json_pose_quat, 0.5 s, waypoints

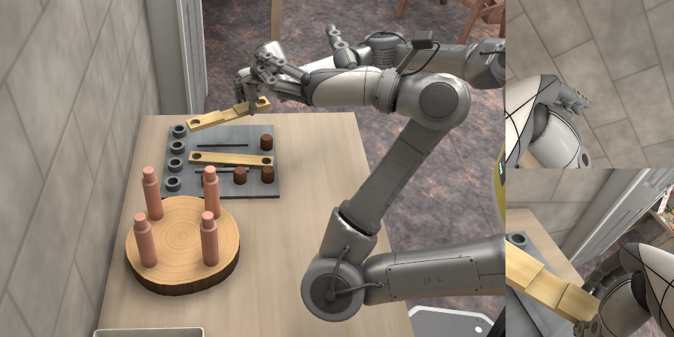R 704 -392 144, 0 -1 -100, 55 -84 0, 34, tips 14 24 134, 26 74 135, 7 74 135, -11 46 60. L 551 50 605, 57 -82 11, -81 -53 24, 104, tips 9 10 133, 25 -112 135, 6 -113 135, -11 -113 131. Camera 514 772 1024, 11 -72 -69, -99 -15 0
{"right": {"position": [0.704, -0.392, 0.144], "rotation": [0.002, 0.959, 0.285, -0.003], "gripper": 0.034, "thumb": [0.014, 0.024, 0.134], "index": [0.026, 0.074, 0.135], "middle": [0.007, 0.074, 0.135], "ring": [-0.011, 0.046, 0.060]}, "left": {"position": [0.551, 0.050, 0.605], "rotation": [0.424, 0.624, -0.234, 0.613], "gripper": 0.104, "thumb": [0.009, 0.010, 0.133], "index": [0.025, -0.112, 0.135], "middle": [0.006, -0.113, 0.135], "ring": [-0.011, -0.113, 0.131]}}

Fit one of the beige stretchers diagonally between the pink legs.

{"right": {"position": [0.728, -0.334, 0.203], "rotation": [0.000, 0.886, 0.464, -0.002], "gripper": 0.019, "thumb": [0.017, 0.060, 0.122], "index": [0.023, 0.055, 0.129], "middle": [0.006, 0.056, 0.128], "ring": [-0.011, 0.046, 0.061]}}
